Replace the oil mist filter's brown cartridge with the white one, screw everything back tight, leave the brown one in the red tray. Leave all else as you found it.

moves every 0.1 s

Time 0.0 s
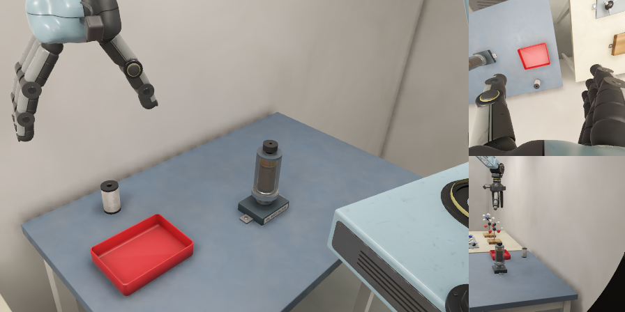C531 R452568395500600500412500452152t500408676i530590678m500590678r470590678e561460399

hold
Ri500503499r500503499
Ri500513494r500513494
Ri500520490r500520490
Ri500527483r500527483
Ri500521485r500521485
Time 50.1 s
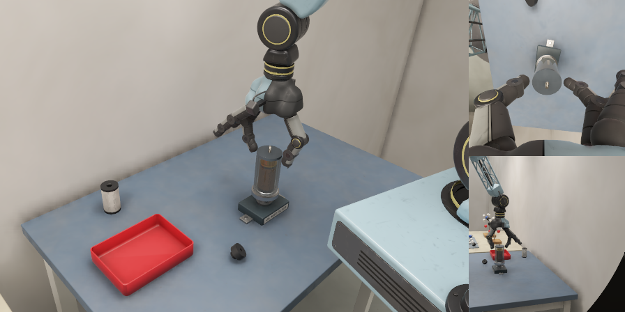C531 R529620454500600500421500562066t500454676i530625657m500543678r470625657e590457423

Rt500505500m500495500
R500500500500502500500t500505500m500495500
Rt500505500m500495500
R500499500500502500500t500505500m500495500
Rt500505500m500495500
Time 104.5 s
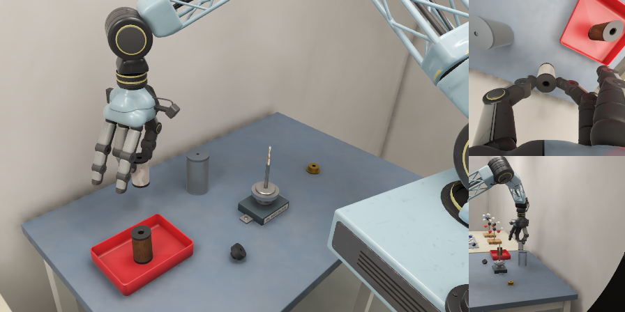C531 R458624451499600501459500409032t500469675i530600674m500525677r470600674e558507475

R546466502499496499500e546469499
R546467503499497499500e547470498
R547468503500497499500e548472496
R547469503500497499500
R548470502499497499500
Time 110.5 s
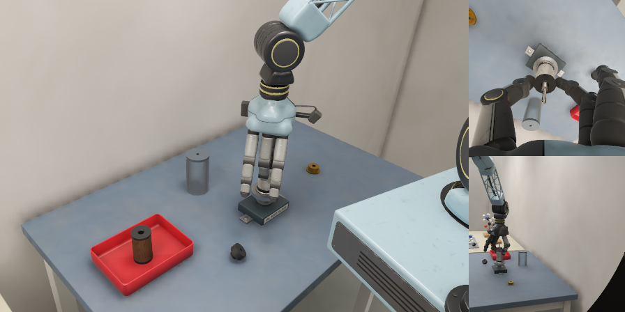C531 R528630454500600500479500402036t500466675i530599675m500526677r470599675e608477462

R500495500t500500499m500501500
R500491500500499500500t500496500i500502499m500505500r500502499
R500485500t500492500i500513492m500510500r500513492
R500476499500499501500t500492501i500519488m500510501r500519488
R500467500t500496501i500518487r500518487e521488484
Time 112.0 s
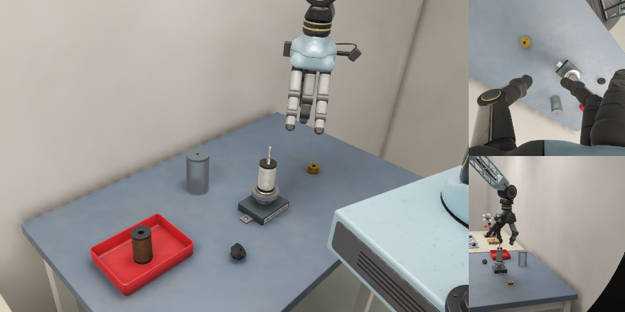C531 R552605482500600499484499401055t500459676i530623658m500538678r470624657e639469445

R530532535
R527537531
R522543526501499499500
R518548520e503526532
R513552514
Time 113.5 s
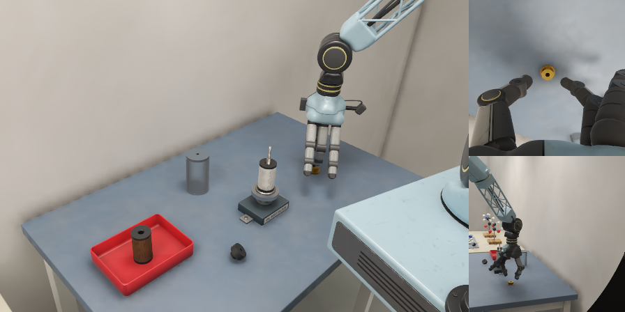C531 R568646500500600500487500401055t500459676i530624658m500538678r470624657e641492472

R497512499t500505500m500495500
R497518499e495512513
R499520500t500505500m500495500e495514513
R500516500t500502500e495511510
R500510500t500508498i500499500m500489497r500496504e496506506
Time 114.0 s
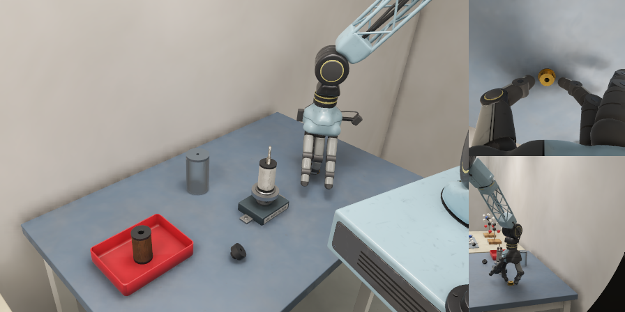C531 R567655500500600500487500401044t500465676i530623659m500532678r470624657e638497478

Rt500502500i500502498m500499500r500501500e498502502
R500501500t500505499i500502498m500494499r500498501
Rt500499501i500505496m500504502r500501499
R500500500i500505496r500503497
Rr500505496
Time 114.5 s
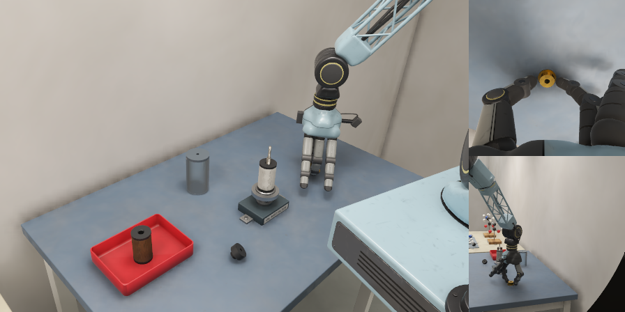C531 R567656500500600500487500401038t500468676i530623658m500529678r470621660e638498478

hold
Rt500502500m500498500r500502498
R500500500500499500500t500505500m500495500
R501501500500498500500m500495500
R501500500500498500500t500505500m500495500
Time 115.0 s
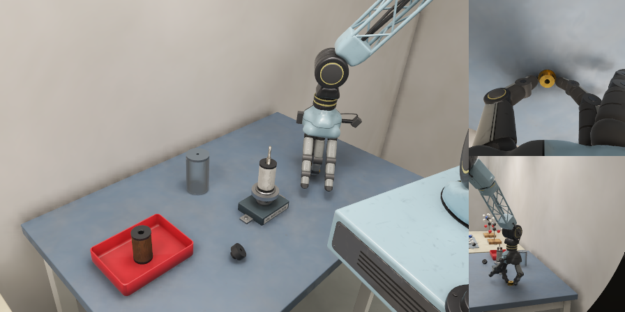C531 R567656500500600500488500401032t500471676i530623658m500526678r470625657e638498478

Rt500505500m500495500
R500500500500498500500t500505500m500494500
Rt500501500m500499500
R500500500500498500500t500504498i500500499m500493497r500498502
Rt500508497i500497503m500486495r500493506
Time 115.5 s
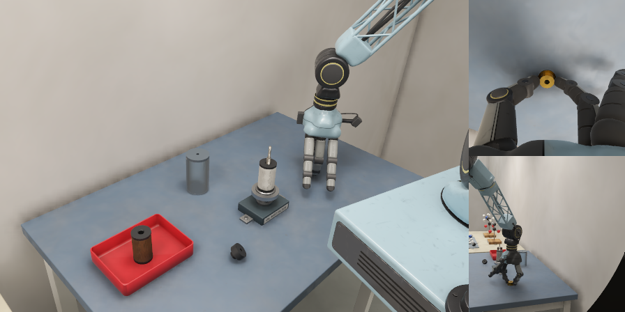C531 R567656500500600500491500400026t500474676i530622659m500524678r470625657e639498479

R500500500500498500500t500511496i500493506m500481493
R500499500500498500500i500492506m500483494r500492506
R500493500500496500500t500511497i500491506m500483494r500492506
R499486500500495500500i500493505r500492506
R498476498500492500500i500492505r500492505
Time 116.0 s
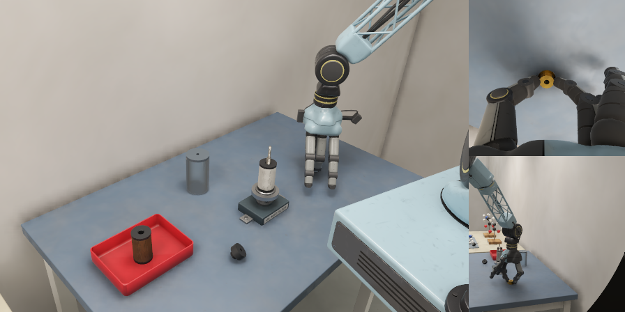C531 R567652500500600500498500400024t500475676i530610668m500522678r470611668e640495476

R495467495500490500500i500492505r500492505e510484483
R491457489500489500500t500511496r500492505e509478477
R487452484500490500500i500495503r500492505e506475474
R482452479500490500500e502475474
R478455475500489500500e499478476
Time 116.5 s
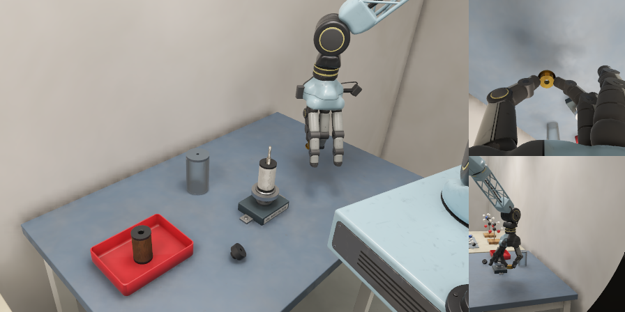C531 R561632493500600501516501401024t500475675i530602674m500522678r470601674e643485465

R475459471499489500500
R472462469499489500500
R470466467499489500500
R469469465499489500500
R468473463499490500500
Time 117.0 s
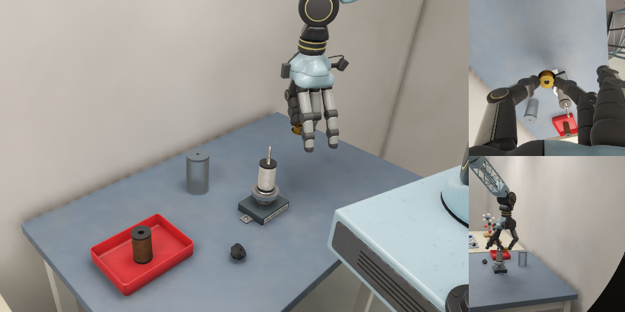C531 R547612477500600500535500406024t500475675i530601674m500522678r470599675e638475455

R467477462499490500500
R465483461499489501500
R466490461499489501500e478499505
R473500469500490501500e479503510
R481508480500491500500e482506512
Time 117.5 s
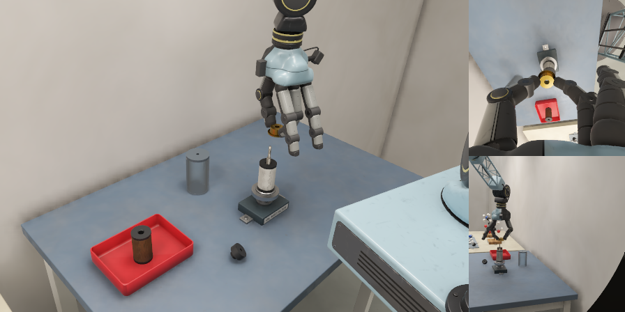C531 R531605457500600501552500415024t500475675i530601674m500522678r470599675e628472454

R491510490499493500500e489507511
R497509496499495500500
R500505499
hold
hold
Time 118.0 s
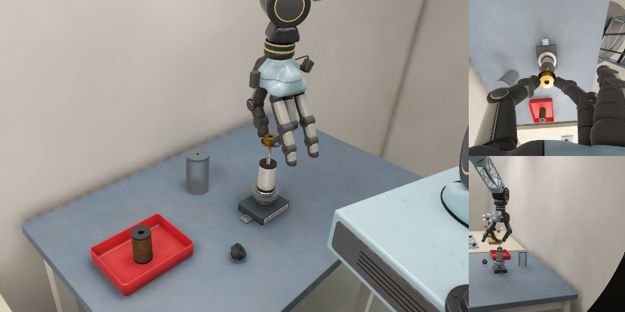C531 R528609455500600500558500419024t500475675i530601674m500522678r470599675e624474458

hold
hold
R501501499
R501502498
R501504498
R500505499
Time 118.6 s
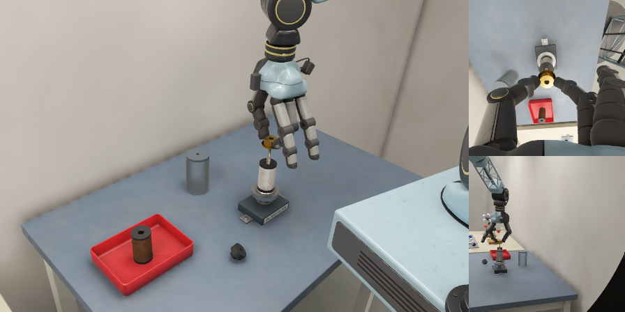C531 R529610454500600500558500419024t500475675i530601674m500522678r470599675e624475458

R500505500
R500505501
R500505500
R500505500
R500505500
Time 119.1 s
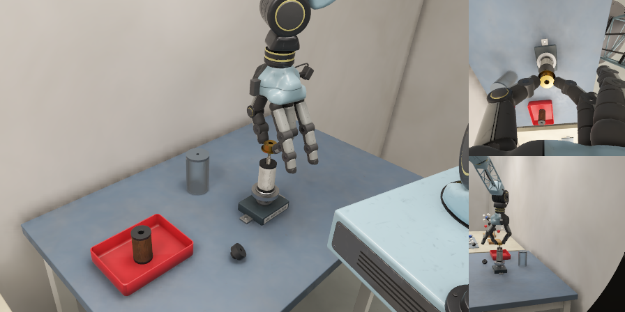C531 R529613454500600500558500419024t500475675i530601674m500522678r470599675e622475459

R500505500
R500505500
R500505500
R500505500
R500505500
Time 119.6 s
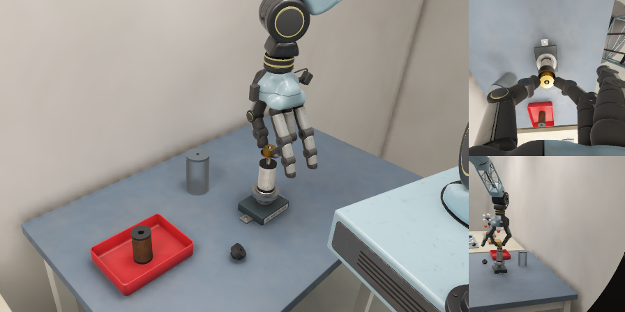C531 R529616454500600500558500419024t500475675i530601674m500522678r470599675e620476461

R500505500
R500505500
R500505500
R500505500
R501505500
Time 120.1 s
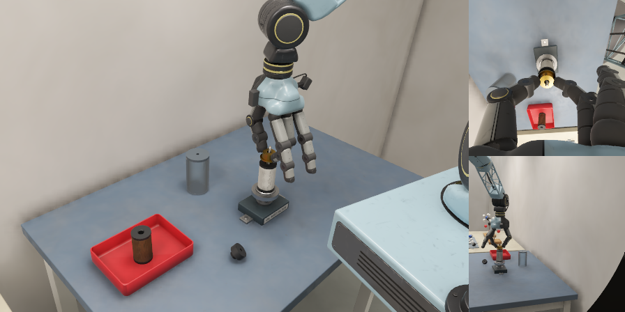C531 R529619454500600500558500419024t500475675i530601674m500522678r470599675e619477462

R501505500
R500505499
R500505499
R500505500
R500504500
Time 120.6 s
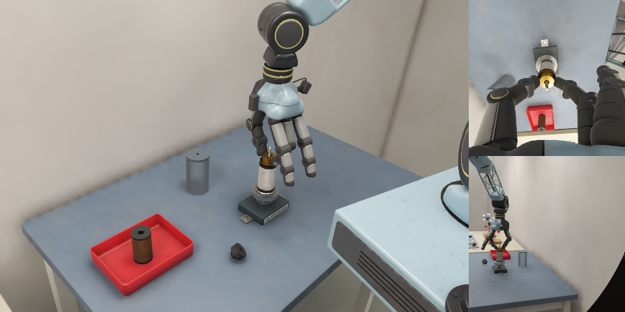C531 R529621454500600500558500419023t500475675i530601674m500522678r470599675e617478463

R500499500
hold
hold
hold
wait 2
R500500499500521501500
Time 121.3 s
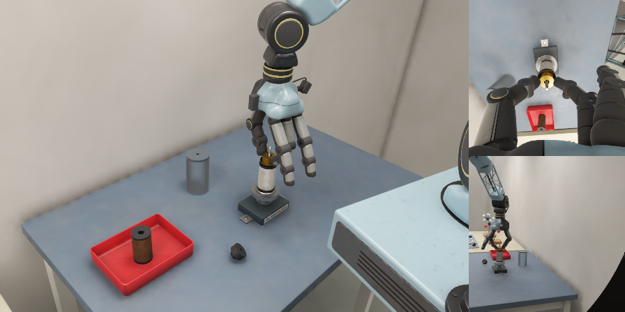C531 R529621454500600500556500417023t500475675i530601674m500522678r470599675e618478463

R500500499500542500500
R500500499500551500500
R500500500500552500500
R500500500500553500500
R500500500500553499500e479484474
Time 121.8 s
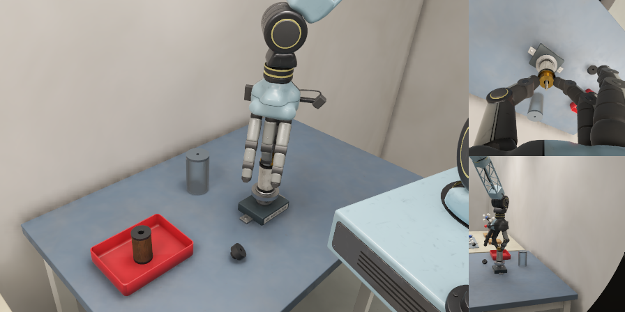C531 R529621454500600500467500406023t500475675i530601674m500522678r470599675e608468449

R500500500500553499500
R500500499501554500500
R500500499501554500500
R500500500500553500500e485492481
R500500500500552500500
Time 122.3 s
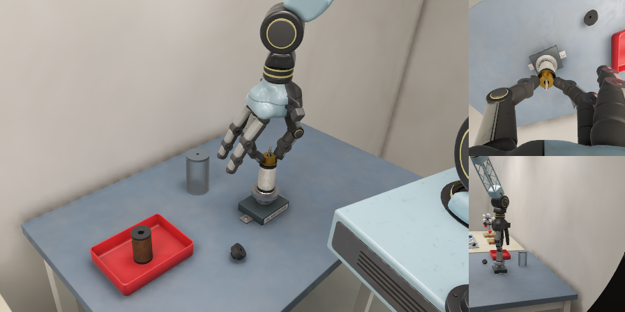C531 R529621455500600500403500474023t500475675i530601674m500522678r470599675e598461436

R500500499500552500500
R500500499500551500500
R500500500500550500500
R500500499500550499500
R500500499500550499500
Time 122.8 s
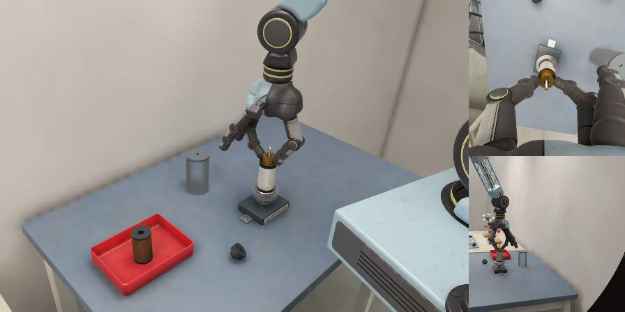C531 R529621455500600500421500562024t500475675i530601674m500522678r470599675e591458427

R500500499500549500500e492498490
R500500499500549500500
R500500499500549500500
R499500499500549500500
R500500499500549500500
